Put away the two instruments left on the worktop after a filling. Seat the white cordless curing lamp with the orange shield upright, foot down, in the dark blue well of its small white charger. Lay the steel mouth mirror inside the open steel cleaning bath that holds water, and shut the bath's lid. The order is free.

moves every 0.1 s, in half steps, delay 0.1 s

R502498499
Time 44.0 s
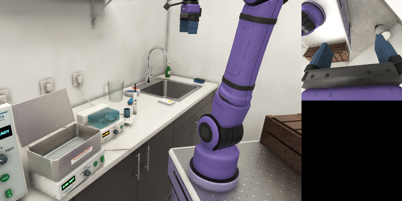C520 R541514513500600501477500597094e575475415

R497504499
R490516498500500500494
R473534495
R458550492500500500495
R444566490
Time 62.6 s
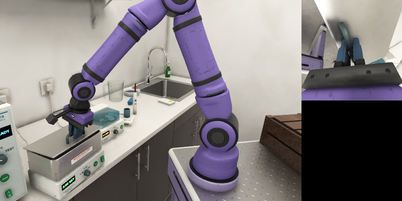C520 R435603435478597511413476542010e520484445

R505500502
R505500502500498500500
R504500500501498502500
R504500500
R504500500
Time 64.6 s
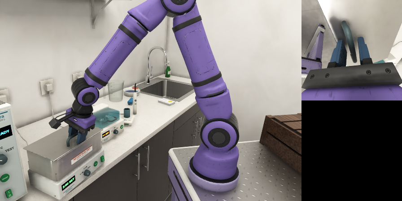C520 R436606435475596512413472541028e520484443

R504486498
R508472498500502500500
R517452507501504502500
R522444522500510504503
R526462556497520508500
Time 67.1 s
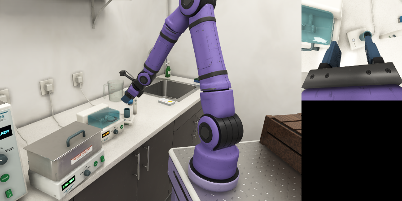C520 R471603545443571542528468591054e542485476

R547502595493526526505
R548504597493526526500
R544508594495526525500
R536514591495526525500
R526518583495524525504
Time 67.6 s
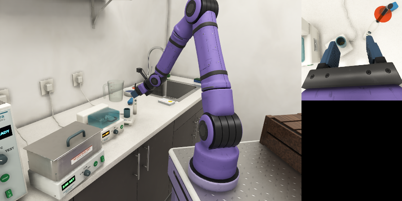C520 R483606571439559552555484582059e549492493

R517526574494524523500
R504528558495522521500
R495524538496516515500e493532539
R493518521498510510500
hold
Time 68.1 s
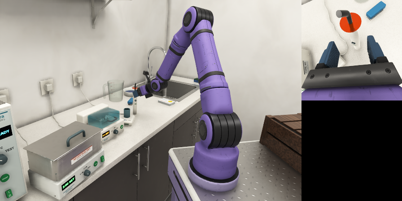C520 R485613587439551561571500571063e550502507

R500500500
hold
hold
R495504507500500500497
R487510515500500500485
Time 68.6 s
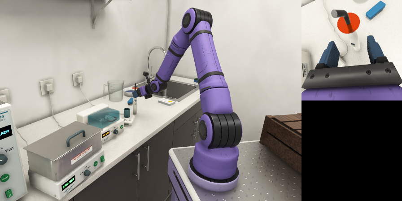C520 R484614588439550561571500570062e549503509

R476520528
R470526535502500499492
R472524529
R483514520
R493504508
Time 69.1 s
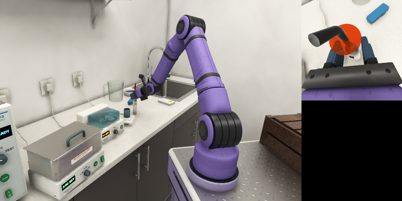C520 R477620596440550562571499570040e544510515

hold
R502496499
R502496499501500502460
hold
hold
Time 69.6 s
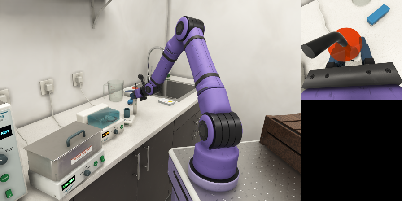C520 R477620597439550562571500570025e543512516

hold
hold
hold
R502486499
R501470497
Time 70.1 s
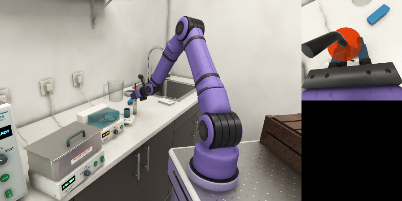C520 R477620597439550562571500570025e543512516

R501446493
R498426483500500500500
R491418464
R483422444
R476430425
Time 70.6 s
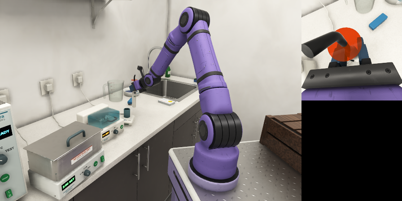C520 R475604592439550562571500570025e546502507

R473444415
R473468415500502500500
R477492427
R484508450
R494514474
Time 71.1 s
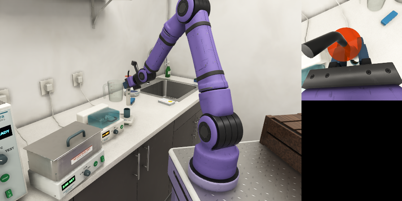C520 R467595571440550562572500569025e540491489

R502512490
hold
hold
hold
R502496499
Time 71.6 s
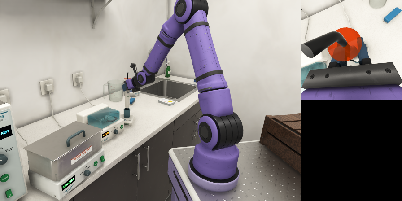C520 R467598569440550562572500570025e538491488

hold
R500504500
R499510498
R499516498
R502520499
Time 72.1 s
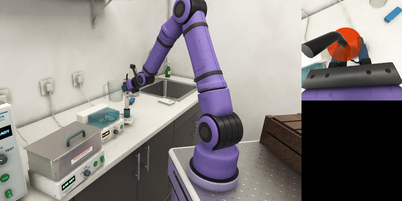C520 R466600570440550562572500569025e537492489

R504528498
R503534496
R503534496
R504534498
R504524498e497516521
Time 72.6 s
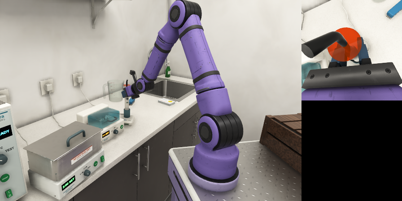C520 R466609570440550562572500569025e534496494

R502516499
hold
R503498496500500500531
hold
hold
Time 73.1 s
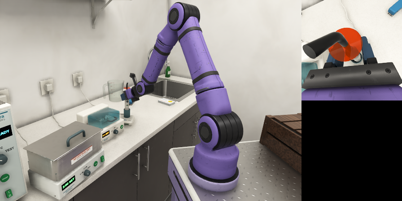C520 R466612570440550562572500569039e533499497

R502498499
hold
hold
hold
R510490493
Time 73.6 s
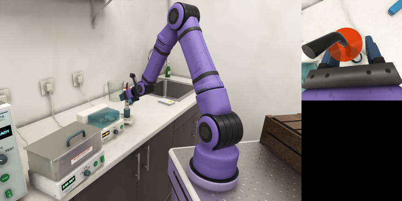C520 R466612570440550562572500569056e533499497

R519482484
R531466469
R541452457
R551436450
R553430449
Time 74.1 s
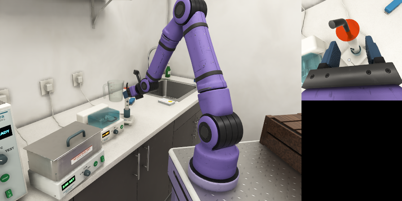C520 R473604562440550562572500569056e538493490

R548432452
R541438457
R530456470
R518474482
R509486491
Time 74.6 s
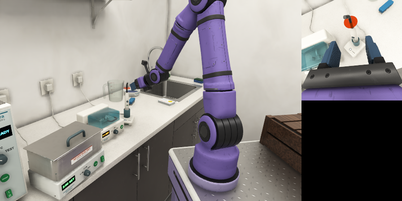C520 R483590552440550562572500569056e549481471

R505494497
hold
hold
hold
hold
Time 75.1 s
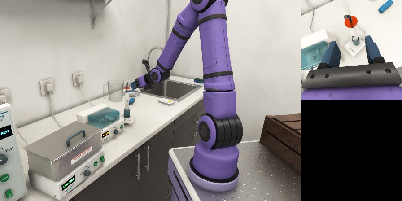C520 R484589551440550562572500570056e550480469

hold
hold
hold
hold
hold
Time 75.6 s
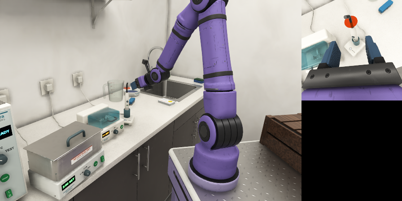C520 R484589551440550562572500569056e551480469

hold
hold
hold
hold
hold
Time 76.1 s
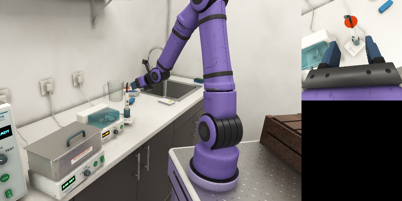C520 R484589551440550562572500569056e550480469

hold
hold
hold
hold
hold
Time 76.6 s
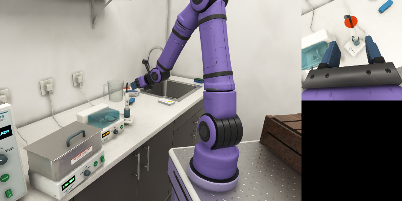C520 R484589551440550562572500569056e550480469

done
